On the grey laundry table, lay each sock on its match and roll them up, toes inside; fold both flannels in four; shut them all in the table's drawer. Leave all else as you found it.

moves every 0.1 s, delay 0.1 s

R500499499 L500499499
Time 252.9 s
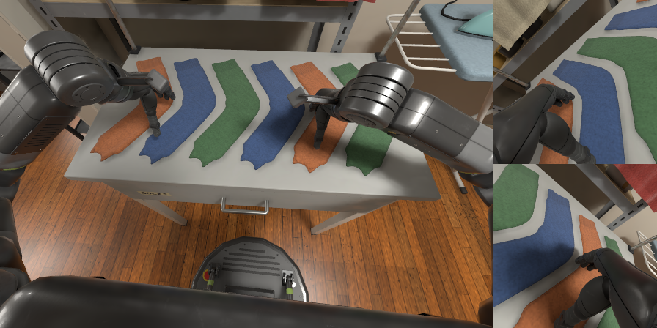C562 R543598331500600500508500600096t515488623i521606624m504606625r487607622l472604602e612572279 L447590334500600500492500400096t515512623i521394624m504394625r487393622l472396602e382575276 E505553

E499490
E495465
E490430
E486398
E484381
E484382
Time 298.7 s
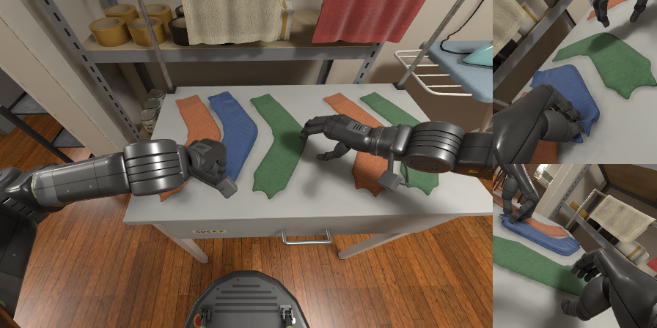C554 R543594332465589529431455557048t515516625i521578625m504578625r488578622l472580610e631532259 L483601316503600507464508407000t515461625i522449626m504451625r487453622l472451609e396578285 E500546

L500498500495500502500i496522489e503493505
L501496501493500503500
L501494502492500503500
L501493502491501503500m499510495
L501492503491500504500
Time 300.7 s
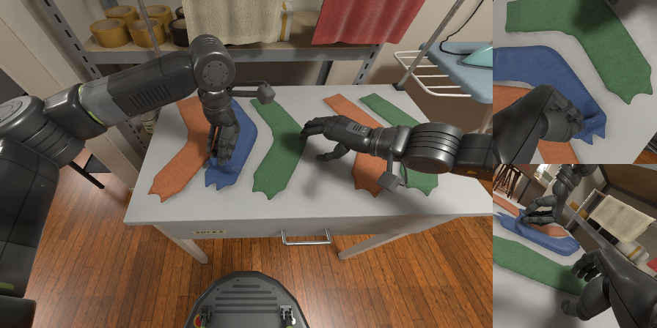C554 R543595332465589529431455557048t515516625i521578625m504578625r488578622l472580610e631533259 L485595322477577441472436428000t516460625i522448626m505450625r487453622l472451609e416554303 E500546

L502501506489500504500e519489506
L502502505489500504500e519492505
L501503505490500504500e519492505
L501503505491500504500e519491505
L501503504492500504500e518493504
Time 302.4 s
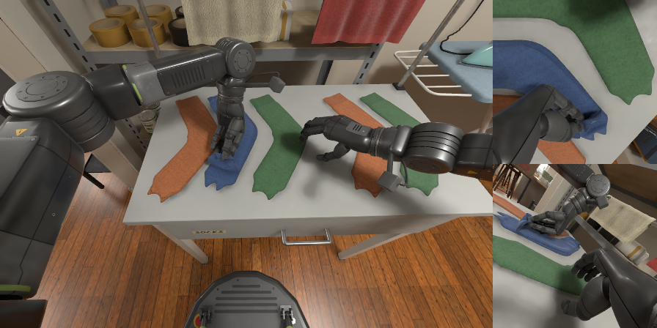C554 R543595332465589529431455557048t515516625i521578625m504578625r488578622l472580610e631533259 L487597327469553421481415451000t515460625i522448626m505450625r487453622l472451609e432547307 E500546

hold
L499498498503500499500
L498496496506500498500e489493498
L497495495508500497500e484491497
L497495494509500496500
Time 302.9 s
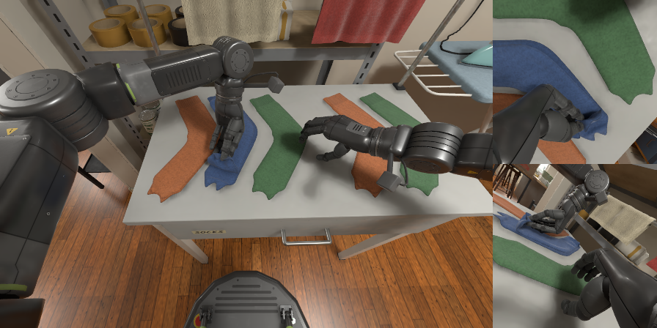C554 R542595332465589529431455557048t515516625i521578625m504578625r488578622l472580610e631533259 L486596326470557424479418447000t516460625i522448626m505450625r487453622l472451609e430546307 E500546

L497496493509500496500
L497495493510500495500
L496495492511500495500
L496495492512500495500
L496496492513500495500
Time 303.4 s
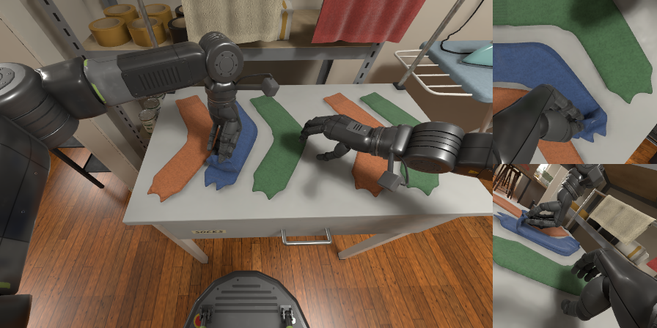C554 R543594332465589529431454557048t515516625i521578625m504578625r488578622l472580610e631533258 L485595323474571435474430434000t516460625i522448626m505450625r487453622l472451609e421543304 E500546

L496497492513499495500
L496498491514499494500
L496498491514500494500
L496499491514500494500
L496499492514500494500
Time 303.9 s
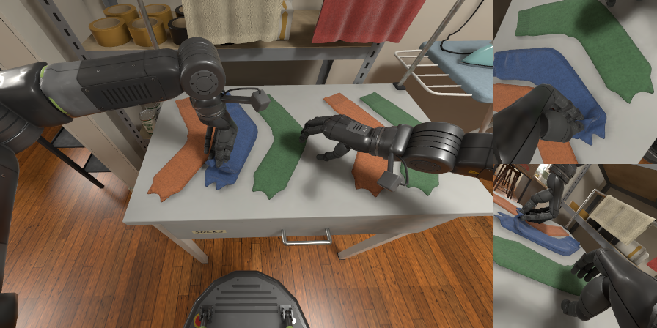C554 R543594332465589529431455557048t515516625i521578625m504578625r488578622l472580610e631533259 L484595320482586452469449420000t515460625i522448626m505450625r487453622l472451609e410542300 E500546

L496500492514500494500
L496501492514500495500e482499490
L496502492513500495500e484499490
L496502492513500495500
L496502491513500494500
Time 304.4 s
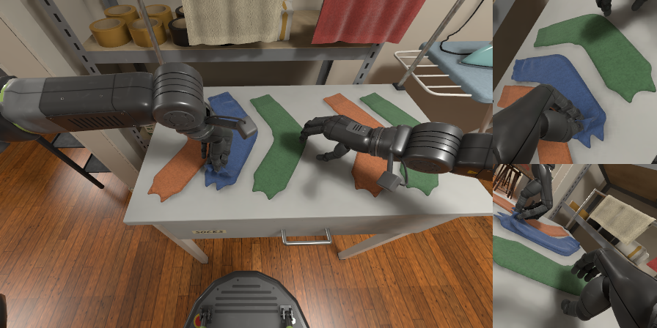C554 R543595332465589529431455557048t515516625i521578625m504578625r488578622l472580610e631533259 L483596318490596474465472411000t515460625i523448626m505450625r487453622l472451609e401542296 E500546

L496502492513500495500
L497502492512500495500
L497503493511500495500
L497504493510500496500
L497504494509500496500
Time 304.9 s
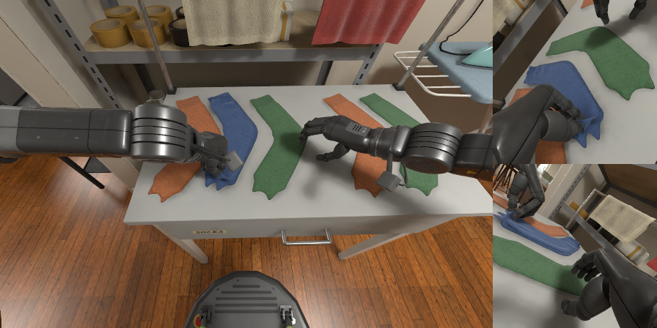C554 R543595332465589529431455557048t515516625i521578625m504578625r488578622l472580610e631533259 L482598316498600494464493407000t515460625i523448626m505450625r487453622l472451609e395545291 E500546

L497504495508500497500
L498503496507500497500
L498501497
L499500498502500499500
hold
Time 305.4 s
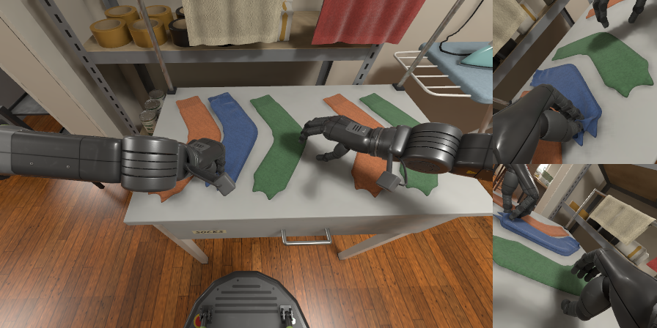C554 R543595332465589529431455557048t515516625i521578625m504578625r488578622l472580610e631533259 L482600314502600504464505407000t515460625i523448626m505450625r487453622l472451609e392548289 E500546

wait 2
Lt504469485i497519492m500506496r500497500l499497501
Lt501492496i499497500m499490500r499486502l497486503
Lt500523501i500476501m499472502r499469502l498470502
Lt501530500i500469500m500469501r500470500l501469499
Lt500532500i500473497m500480499r501482498l502480498
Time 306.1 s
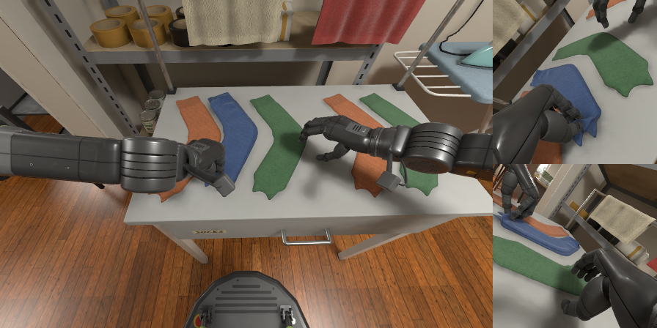C554 R543595332465589529431455557048t515516625i521578625m504578625r488578622l472580610e631533259 L482600314502600505463505407007t515462624i521441628m504438626r486437624l469435613e392549289 E500546

Lt500516499m500490498r501491498l502491498
Li500495499r501494499l502495498
Lt500501500i500499500m500497500
hold
Ll500499500
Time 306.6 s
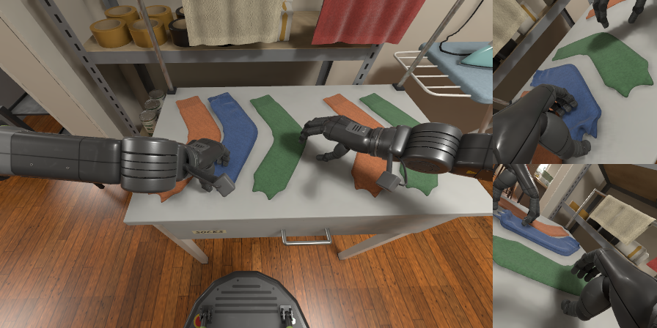C554 R543595332465589529431455557048t515516625i521578625m504578625r488578622l472580610e631533259 L482600314502600505463505407062t515492624i521414625m504415625r488415622l472413609e392549289 E500546

hold
L500500500
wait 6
L500499500
hold
hold
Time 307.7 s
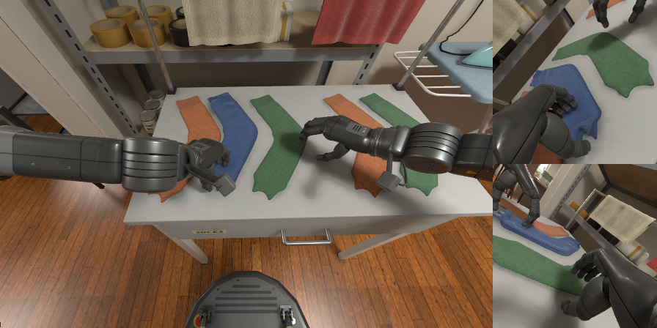C554 R543595332465589529431455557048t515516625i521578625m504578625r488578622l472580610e631533259 L482600315502600505463505407062t515492624i521415625m504415625r488415622l472412609e392549289 E500546

hold
L499499500
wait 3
L500499500
hold
hold
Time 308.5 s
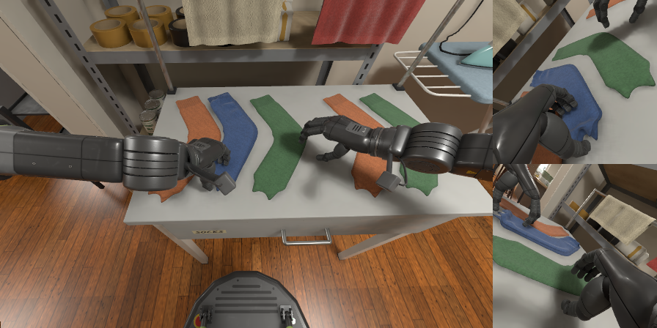C554 R543595332465589529431455557048t515516625i521578625m504578625r488578622l472580610e631533259 L482600315502600505464505407062t515492624i521415625m504415625r488415622l472412609e392549289 E500546

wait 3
L500501500
L500502500
L500503500
L499503500
L499503500
L499503500
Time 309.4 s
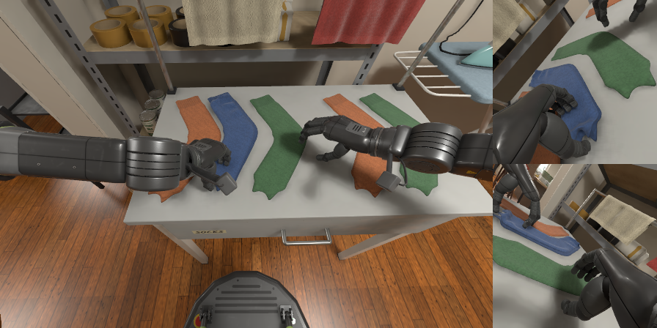C554 R543595332465589529431455557048t515516625i521578625m504578625r488578622l472580610e631533259 L482601316502600505463505407062t515492624i521415625m504415625r488415622l472412609e392550289 E500546

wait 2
L500500499
Lt500497500i500503500m500503500r500503500l500503500
L500500500t500495500i500506500m500505500r500505500l500505500
L500500501m500505500r500505500l500505500
L501500502t500495500i500505500m500505500r500505500l500505500
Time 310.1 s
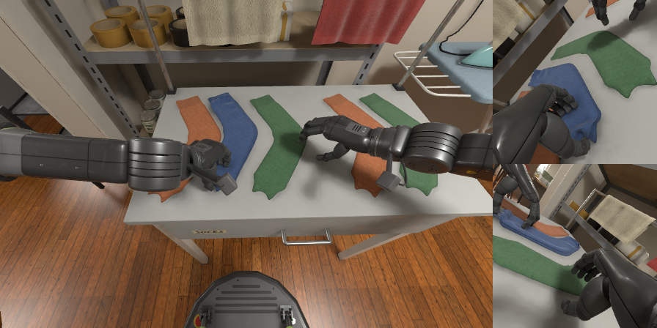C554 R543595332465589529431455557048t515516625i521578625m504578625r488578622l472580610e631533259 L482602316502600505463505407056t515490624i521419625m504418625r488418622l472416609e392550289 E500546

L501500502t500495500i500505500m500505500r500505500l500505500
L501500502i500505500m500505500r500505500l500505500
L500500502t500496500i500505500m500505500r500505500l500505500
L501500502t500496500i500505500m500505500r500505500l500505500
L501500502t500495500i500505500m500505500r500505500l500505500
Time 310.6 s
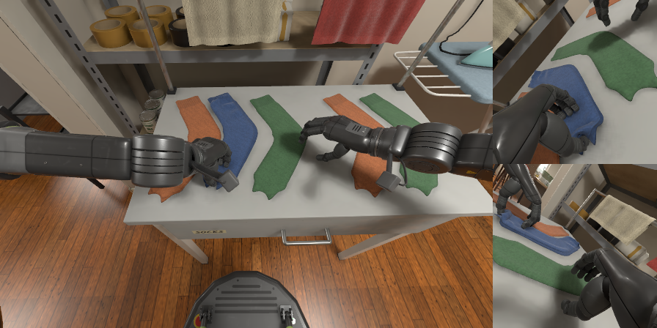C554 R543595332465589529431455557048t515516625i521578625m504578625r488578622l472580610e631533259 L483602318502600505463505407044t515484624i521425625m504426625r488426622l472424609e393550290 E500546

L501500502t500495500i500505500m500505500r500505500l500505500
L500500502t500495500i500505500m500505500r500505500l500505500
L500500502t500495500i500505500m500505500r500505500l500505500e501497501
L500500502t500495500i500505500m500505500r500505500l500505500
L501500502t500495500i500505500m500505500r500505500l500505500
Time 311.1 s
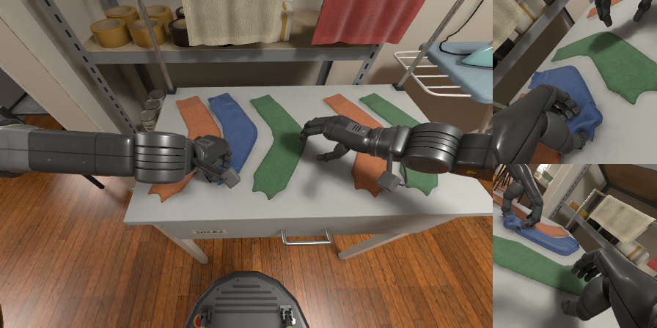C554 R543595332465589529431455557048t515516625i521578625m504578625r488578622l472580610e631533259 L484602319502600505463506407029t515477624i521433625m504433625r488434622l472433609e393550290 E500546

L501500502t500495500i500505500m500505500r500505500l500505500
Lt500495500i500505500m500505500r500505500l500505500
L500500501t500494500i500505500m500505500r500506500l500505500
L500500502t500494500i500506500m500505500r500506500l501505500
L501500502t500494500i500506500m500505500r500506500l501505500
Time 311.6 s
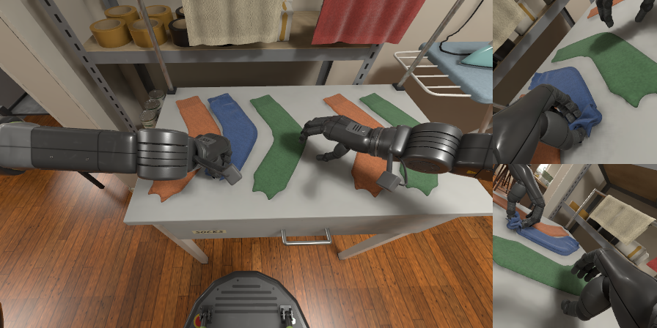C554 R543595332465589529431455557048t515516625i521578625m504578625r488578622l472580610e631533259 L484602320502600505464506407015t515470625i521440626m504441625r488443622l472441609e394549291 E500546

L501500502t500494500i500506500m500505500r500506500l500505500
L501501502t500493499i500507499m500505500r500506500l500505500
L500501502t500492499i500507499m500505500r500506499l500505500
L500501501t501496499i500507499m500505500l500505500
L500501501i500502500m500506500
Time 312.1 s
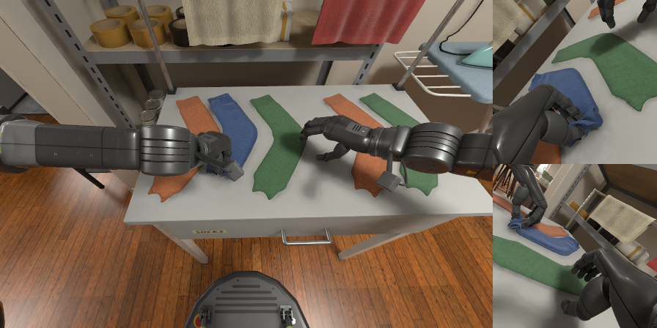C554 R543595332465589529431455557048t515516625i521578625m504578625r488578622l472580610e631533259 L485602322502600505463506407006t514467626i521447626m504447626r488452622l472449609e395549291 E500546

L500501500t501493498i499502499m500504499
Lt502479494i499509496m500504497
Lt504466487i498516493m501506495
Lt506458480i498520490m501509494
Lt505458480i496519491m501510495
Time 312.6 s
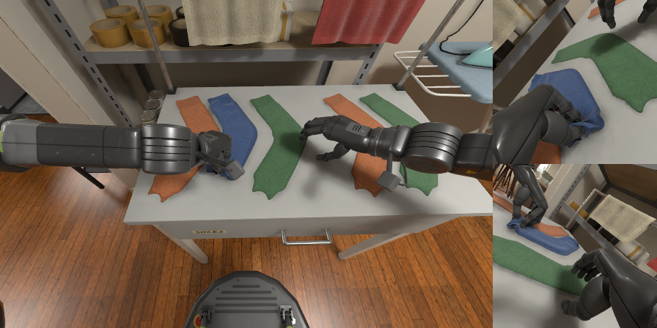C554 R543595332465589529431455557048t515516625i521578625m504578625r488578622l472580610e631533259 L485602322502600505463505407002t515467626i524451625m504449625r488453621l472451609e395549292 E500546

hold
hold
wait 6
L499499500498500501500
L499498501495500502500
L500496502493499503500
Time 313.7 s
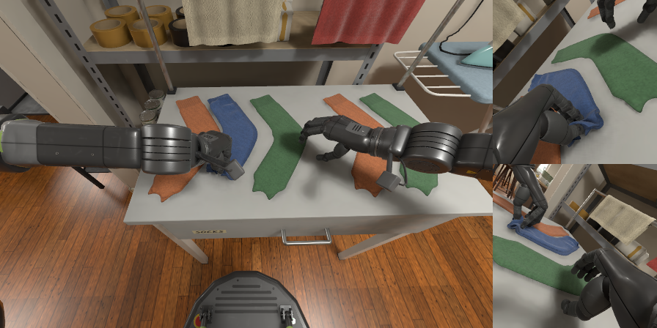C554 R543595332465589529431455557048t515516625i521578625m504578625r488578622l472580610e631533259 L485602322502600504463505407002t514465625i522448626m504449625r488453621l472451609e395549292 E500546

L501495502492500503500
L501493502492500503500
L500493502491500504500
L501493502490500504500
L501494503489500504500
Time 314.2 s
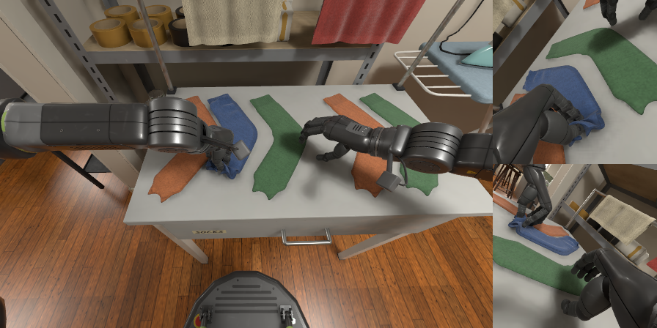C554 R543595332465589529431455557048t515516625i521578625m504578625r488578622l472580610e631533259 L485600323497600491464491407001t514465625i522448626m504449625r488453621l472451609e398546294 E500546

L501495504488500505500
L501496504488500505500e514491508
L502496504488500505500
L501496504488500505500
L501496504487500505500
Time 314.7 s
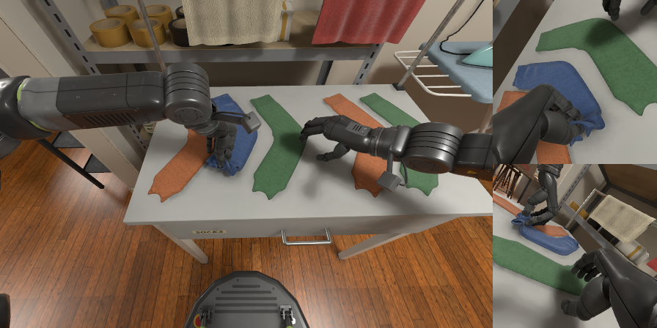C554 R543595332465589529431455557048t515516625i521578625m504578625r488578622l472580610e631533259 L486598324489595472465470411001t514465625i522448626m504449625r488453621l472451609e404542297 E500546

L501497505487500505500
L502497505486500505500
L502498505486500505500
L502499505487500506500
L502499505487500506500
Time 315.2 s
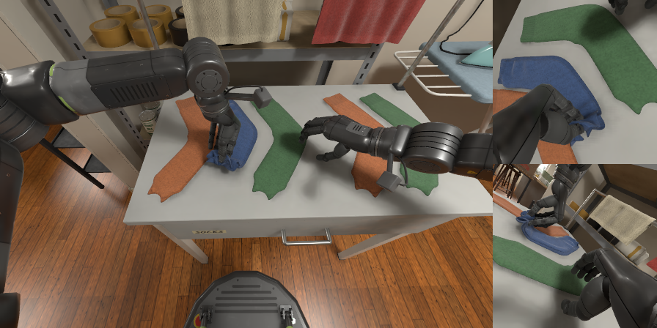C554 R543595332465589529431455557048t515516625i521578625m504578625r488578622l472580610e631533259 L486596326482585451469448421001t514464625i522448626m504449625r488453621l472451609e413541302 E500546

L501500504487501505500
L501500504487500505500
L501501504488500505500
L502501505488500505500
L501502505488500505500
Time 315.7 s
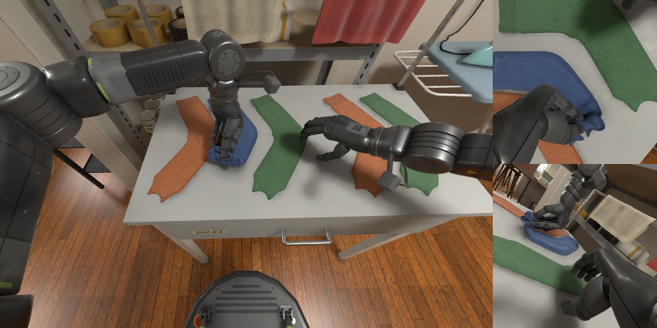C554 R543595332465589529431455557048t515516625i521578625m504578625r488578622l472580610e631533259 L487596328475571434474430434000t514464625i522448626m504449625r488453621l472451609e423543305 E500546

L501502504489500505500
L501502503489500505500
L501502503490500504500
L501502503491500504500
L500502503492500503500
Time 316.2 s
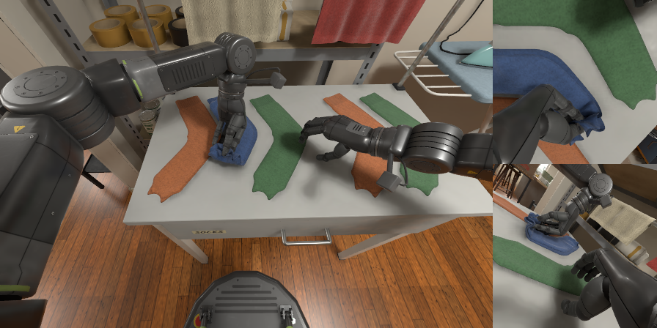C554 R543595332465589529431455557048t515516625i521578625m504578625r488578622l472580610e631533259 L488597330470555422480416449000t514464625i522449626m504449625r488453621l472451609e434546308 E500546

L500502503493501503500
L500502502493501502500
L500501501496500502500
hold
L499499499
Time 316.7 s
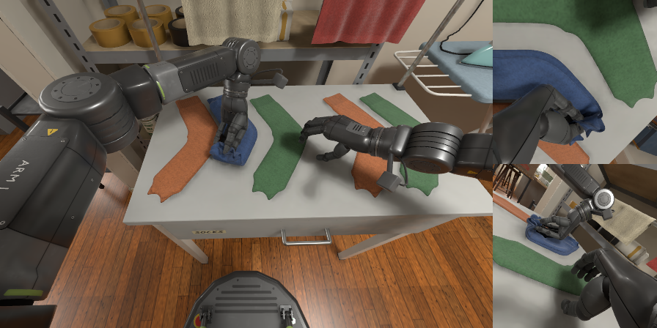C554 R542595332465589529431455557048t515516625i521578625m504578625r488578622l472580610e631533259 L488597331467544416484410459000t514464625i522449626m504449625r488453621l472451609e442548308 E500546

Li497521490
hold
L500499500
L500499502
L501499505
L502499506500500499500
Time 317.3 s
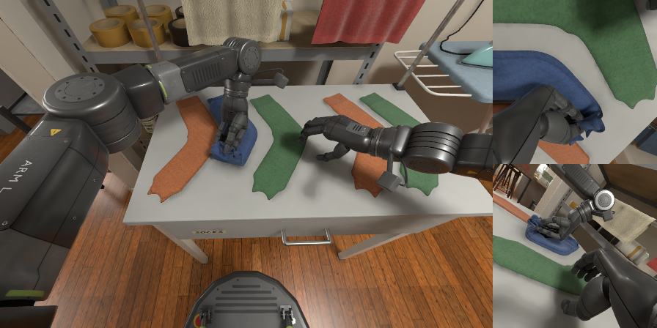C554 R542595332465589529431455557048t515516625i521578625m504578625r488578622l472580610e631533259 L488597332467544416484410459000t514464625i522449626m504449625r488453621l472451609e443548308 E500546

L503499507501500499500
L503499508
L503500509
L503500509502500499500
L502501508
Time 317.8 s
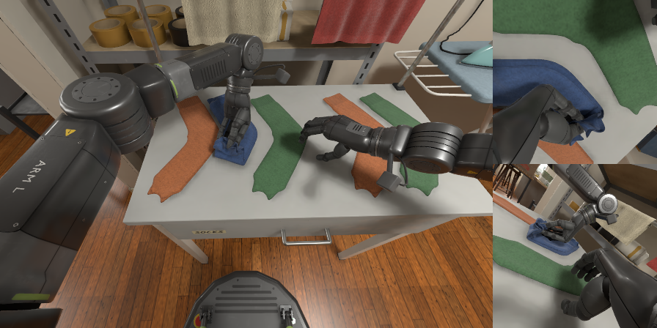C554 R542595332465589529431455557048t515516625i521578625m504578625r488578622l472580610e631533259 L490598336468545417484411458000t514464625i522449626m504449625r488453621l472451609e449548308 E500546

L502501507502500499500
L502503506502500500500
L502503505
L501502504502500499500
hold
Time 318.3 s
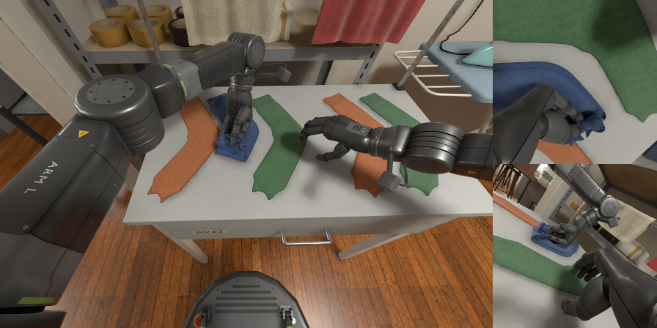C554 R542595332465589529431455557048t515516625i521578625m504578625r488578622l472580610e631533259 L492599340468548418483412455000t514464625i522449626m504449625r488453621l472451609e453548308 E500546

hold
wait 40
Lt505463482i497520491m501509495r500499501l500499500
Lt503479491i499506497m500497499r499490502l496490503
Lt501509499i500479502m499479501r498472503l496475503
Lt500531500i500465500m499468501r499463500l500465500
